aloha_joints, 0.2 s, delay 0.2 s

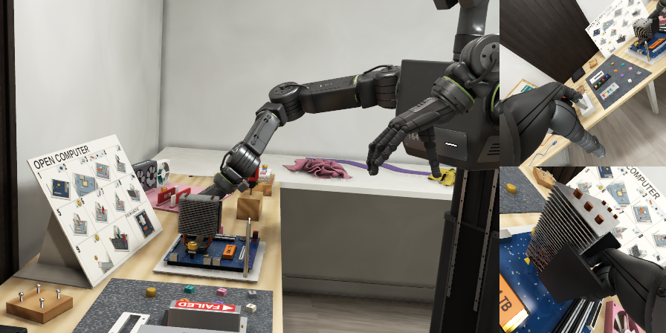R joints 70 59 -102 95 33 -50 85, 551 -333 62, 1 0 -100, 95 -33 1, 5, tips 6 27 105, 21 52 105, 6 37 58, -8 35 53, -18 33 48. L joints 132 74 -123 113 99 -56 7, 494 294 351, 0 0 -100, -87 50 0, 81, tips 13 10 103, 18 -89 104, 3 -90 105, -11 -90 102, -24 -88 86. Torso joints 748. Base. Camera 1113 924 513, -47 -86 -20, -88 47 6
[2.297, 1.299, -2.143, 1.966, 1.719, -0.977, 0.114, 1.00, 0.013, 0.010, 0.103, 0.018, -0.089, 0.104, 0.003, -0.090, 0.105, -0.011, -0.090, 0.102, -0.024, -0.088, 0.086, 1.230, 1.027, -1.785, 1.659, 0.572, -0.880, 1.478, 0.06, 0.006, 0.027, 0.105, 0.021, 0.052, 0.105, 0.006, 0.037, 0.058, -0.008, 0.035, 0.053, -0.018, 0.033, 0.048, 0.748, 0.000, 0.000, 0.000]

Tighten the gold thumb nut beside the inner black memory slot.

[2.297, 1.300, -2.143, 1.966, 1.719, -0.978, 0.113, 1.00, 0.013, 0.010, 0.103, 0.018, -0.089, 0.104, 0.003, -0.090, 0.105, -0.011, -0.090, 0.102, -0.024, -0.088, 0.086, 1.229, 1.026, -1.785, 1.660, 0.571, -0.881, 1.479, 0.00, 0.018, 0.043, 0.099, 0.016, 0.038, 0.099, 0.006, 0.037, 0.058, -0.008, 0.035, 0.052, -0.018, 0.033, 0.047, 0.748, 0.000, 0.000, 0.000]
